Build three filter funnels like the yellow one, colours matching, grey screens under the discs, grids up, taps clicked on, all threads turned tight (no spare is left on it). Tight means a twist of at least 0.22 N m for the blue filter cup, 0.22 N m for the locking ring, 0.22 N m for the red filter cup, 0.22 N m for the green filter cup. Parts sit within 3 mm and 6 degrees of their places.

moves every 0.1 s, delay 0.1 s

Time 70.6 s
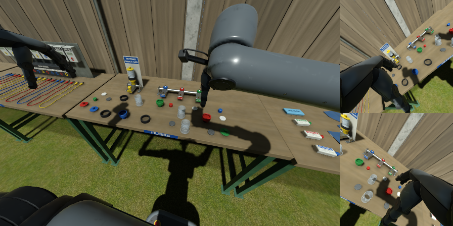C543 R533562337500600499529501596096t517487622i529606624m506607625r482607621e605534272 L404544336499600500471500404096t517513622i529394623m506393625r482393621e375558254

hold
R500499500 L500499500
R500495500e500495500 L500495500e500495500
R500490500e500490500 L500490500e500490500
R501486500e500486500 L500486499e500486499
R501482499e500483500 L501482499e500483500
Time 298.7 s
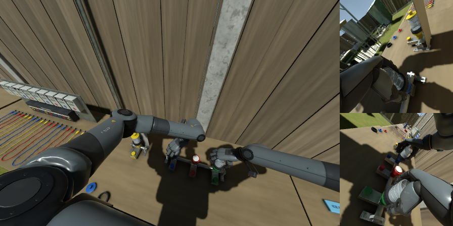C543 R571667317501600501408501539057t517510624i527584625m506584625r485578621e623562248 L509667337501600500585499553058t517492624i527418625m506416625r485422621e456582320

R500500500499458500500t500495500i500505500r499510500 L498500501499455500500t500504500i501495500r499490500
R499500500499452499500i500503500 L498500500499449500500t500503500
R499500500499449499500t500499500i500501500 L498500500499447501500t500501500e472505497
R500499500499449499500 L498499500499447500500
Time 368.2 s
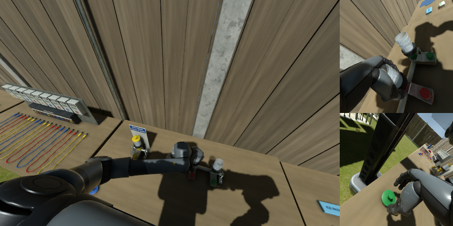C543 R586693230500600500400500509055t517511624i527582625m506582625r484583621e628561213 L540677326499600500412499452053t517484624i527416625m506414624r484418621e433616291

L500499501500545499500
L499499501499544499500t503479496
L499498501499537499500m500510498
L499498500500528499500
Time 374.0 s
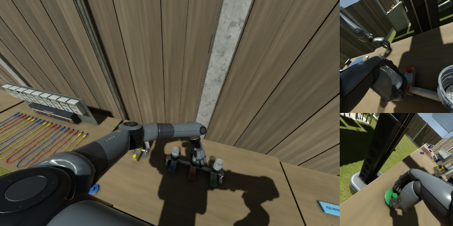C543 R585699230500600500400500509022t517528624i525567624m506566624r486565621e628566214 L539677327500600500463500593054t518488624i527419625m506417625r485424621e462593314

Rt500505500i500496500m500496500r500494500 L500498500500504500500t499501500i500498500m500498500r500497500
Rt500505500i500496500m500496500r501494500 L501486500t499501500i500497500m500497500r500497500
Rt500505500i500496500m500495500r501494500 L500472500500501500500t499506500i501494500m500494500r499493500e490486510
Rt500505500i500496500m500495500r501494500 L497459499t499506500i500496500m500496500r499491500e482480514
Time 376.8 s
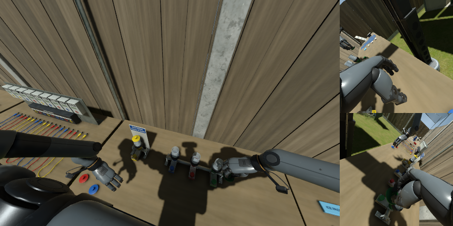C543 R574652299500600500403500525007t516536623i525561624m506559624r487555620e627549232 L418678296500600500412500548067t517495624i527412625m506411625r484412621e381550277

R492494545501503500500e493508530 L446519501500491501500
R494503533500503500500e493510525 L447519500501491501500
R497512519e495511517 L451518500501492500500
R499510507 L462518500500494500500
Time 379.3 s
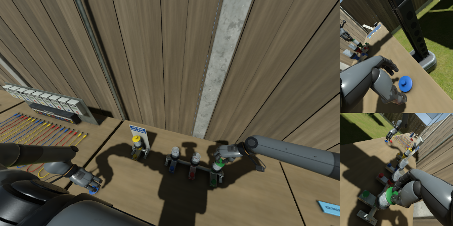C543 R572659317500600500404500530007t517537624i525561624m506559624r487555620e623557249 L386693296500600500405500531067t517495624i527412625m506411625r484412621e381564276

hold
hold
hold
hold
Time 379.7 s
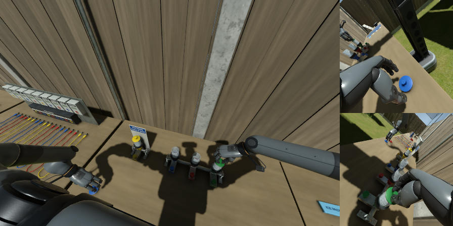C543 R572659316500600500404500530007t517537624i525561624m506559624r487555620e623557248 L386692296499600500405500531067t517495624i527412625m506411625r484412621e381564275

Lt500497500i500503500m500503500r500503500
Lt500492500i499509500m500509500r501509500
Lt500489500i499512500m500512500r501512500
R501500499 Lt500489500i499512500m500512500r501512500
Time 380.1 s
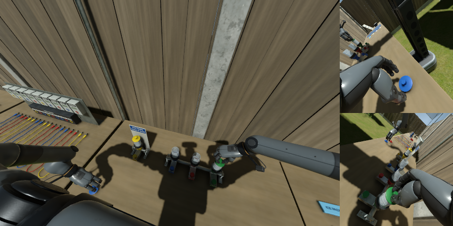C543 R572659316500600500404500530007t517537624i525561624m506559624r487555620e623557248 L386692296499600500405500531056t517490624i527418625m506417625r484418621e381564276

Lt500490500i499511500m500512500r501510500
R500500500 Lt500491500i500505500m500506500r500505500
Lt500501500m500501500r500504500
Lt500496499i500504499m500503499
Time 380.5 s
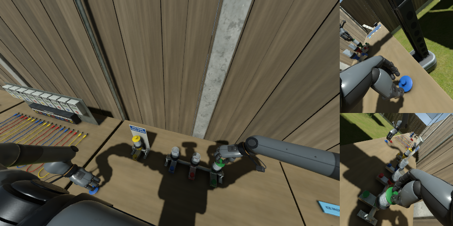C543 R572659316500600500404500530007t517537624i525561624m506559624r487555620e623557248 L386692296499600500405499531033t517478624i526429625m506429625r485429621e381564276

Lt500498500i500502500m500502500
Lt500497500i500501500m500501500
Lt501494499i500503499m500502499
Lt500499500i500501500m500501500
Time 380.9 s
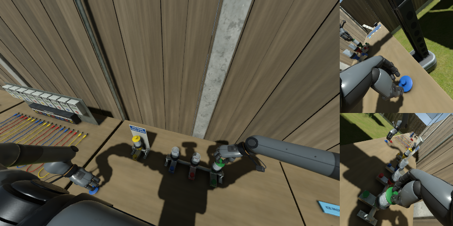C543 R572659316500600500404500530007t517537624i525561624m506559624r487555620e623557248 L386692296499600500405500531029t517477624i526431625m506431625r485431621e381564276

Li500499500m500499500
Lm500499501
Lm500499500
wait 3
Rt500509497m500497499
hold
L500500501
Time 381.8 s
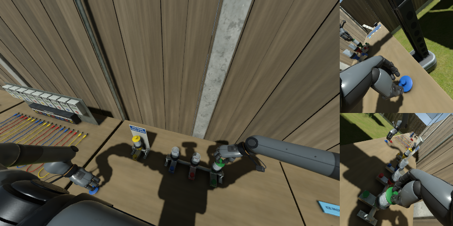C543 R572659316500600500404500530007t517537624i525561624m506559624r487555620e623557248 L386692296499600500405500531028t517476624i526431624m506431625r485431621e381564276

hold
hold
L501501499
L502506494
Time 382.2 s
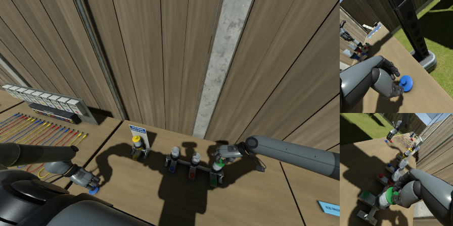C543 R572659316500600500404500530007t516537624i525561624m506560624r487555620e623557248 L386693296499600500405499531028t517476624i526431624m506431625r485431621e381564276

L502511490500499500500e498510492
L501515492e498515489
L500515496500499500500
L500509499
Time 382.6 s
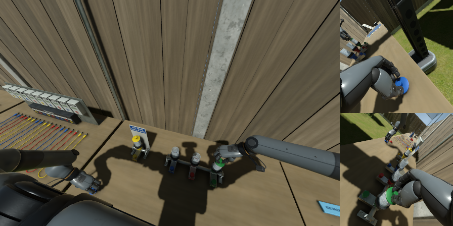C543 R572659316500600500404500530007t516537624i525561624m506560624r487555620e623557248 L387697294500600500405500530028t517476624i526431624m506431625r485431621e381568273

hold
hold
hold
R500500499500501500500t501507498i500495499 L500501500t500497500i500501500m500502500r500503500
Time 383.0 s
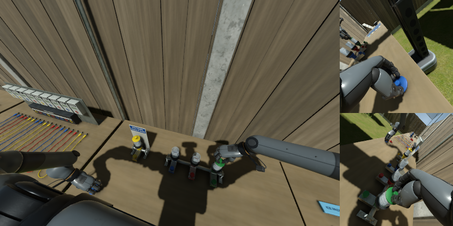C543 R572659316500600500404500530007t516537624i525561624m506560624r487555620e623557248 L387699293500600500404500529028t517476624i526431624m506431625r485431621e381570272

Rt500503499i500498499m500499499 Lt500495500i500504500m500505500r500505500
R500500500500501500500t500499500i500501500m500501500 Lt500495500m500505500r500506500e499503496
R500500500500501500500t500499500m500501500r500502500 Lt500496500i500504500m500505500r500506500
R500500500500502500500t500498500i500502500m500502500r500503500 Lt500496500i500504500m500505500r501506500
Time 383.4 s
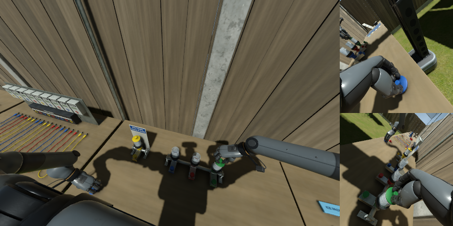C543 R572659316500600500405500531010t516535624i525562625m506561624r487556620e623557248 L387699293500600500404500529020t517471624i525434624m506435625r486436621e381571272

Rt500498500i500502500m500503500r500503500 Lt500496500i500504500m500505500r501506500
R501500500500501500500t500494500i501505500m500506500r499506500 Lt500496500i500504500m500505500r501506500
R500498500500501500500t500487500i501510500m500510500r499513500 Lt500495500i500504500m500505500r501506500
R500488499t500484500i501515500m500514500r498517501 Lt500501500i500504500m500500499r501506500
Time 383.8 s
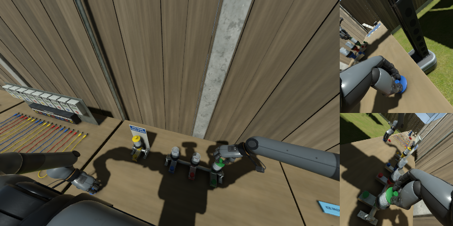C543 R572659316500600500406500533018t516531624i525566625m506565624r486561620e623557248 L387699293500600500404500529011t517467624i525439624m506440625r487444621e381571272

R502478496500501500500t500482500i502517500m500516500r498519501 Li500504500m500500499
R509475483500502500500t500484500i501515500m500515500 Li500504500
R516479468500503500500i501508500m500509500r499510500 L500499500i500505500
R521485458500504500500i500502500 L503490500t500497500i500501500r500498500
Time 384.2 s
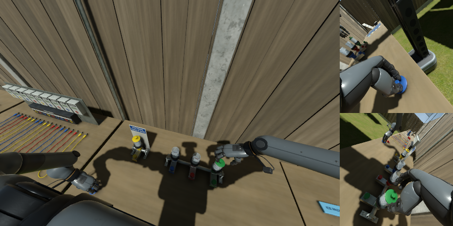C543 R574650311500600500406500535058t516511624i527585625m506584624r484582621e625552242 L387699293500600500404500529011t517469624i524443625m506440625r487449621e381571271

R524491454500504500500 L508482501t500493498i500501499m500501499e496482496
R525495453500504500500 L522478507t500492498e496479497
R524496453500503501500 L536479513500500499500i500502499e498479500
R523498455499503501500 L545480517i500503499m500503499
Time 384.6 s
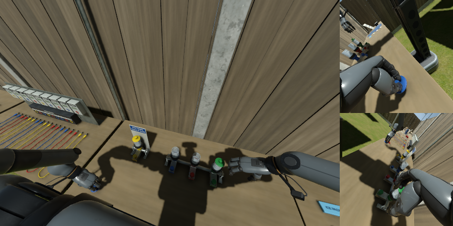C543 R584646292500600501409500541062t516507624i527586625m506586624r484586621e627544222 L393692296500600500404500529008t517466623i524444624m506439624r487447621e379565271

R522499459499503500500 L549480518t501494499i500504499m500504499
R517504468499503500500 L551480518t501494498
R511507478 L551480518t501493498
R506506490 L551481518500499499500t501492498i500504499m500504499r500501500
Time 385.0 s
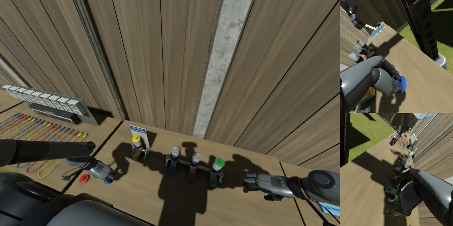C543 R592647276500600501411499545062t516507624i527586625m506586624r484586621e625537207 L414684303500600500404500529008t517466623i524444624m506440625r487447621e380558273

R502502498 L551481519
L551481519
L551481518500500499500
L550481517
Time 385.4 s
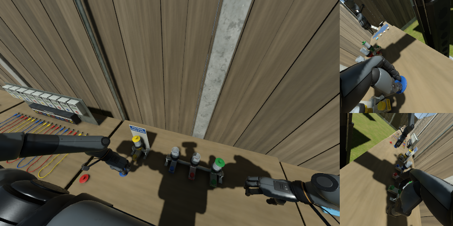C543 R593648275500600500411500545062t516507624i527586625m506586624r484586621e624537206 L436675311500600500404500529007t517466623i524445625m506440625r487448621e381557277

L551481517t501492498i500504498m500505498e507507516
L551480517e508511516
L551480518500500499500t501491497e509515516
L550481518e511517518
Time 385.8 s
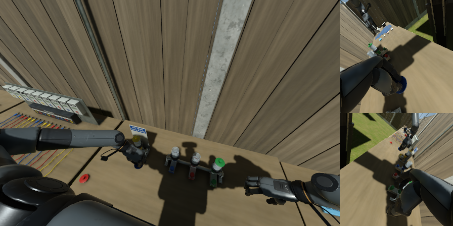C543 R593648275500600500411500545062t516507624i527586625m506586624r484586621e624537206 L457667319500600500404500529007t517466624i524445624m506440625r487448621e384560283

L551481518
L551480517
L550480518i500504499
L550481518
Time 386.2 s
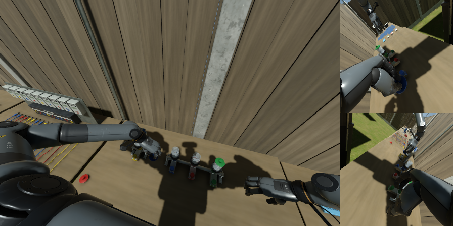C543 R593648275500600500411500545062t516507624i527586625m506586624r484586621e624537206 L479658326500600500404500529007t517465623i524445624m506440625r487448621e389568291

L551481518499500499500
L550483518
L547488517
L535500512
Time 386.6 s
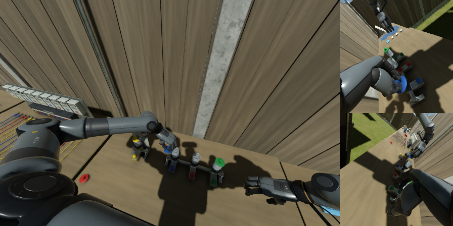C543 R593648275500600500411500545062t516507624i527586625m506586624r484586621e624537206 L500650334500600500404500529007t517465623i524445624m506440625r487448621e401576302

R500500499 L522510507
L509509503
L502503501
hold
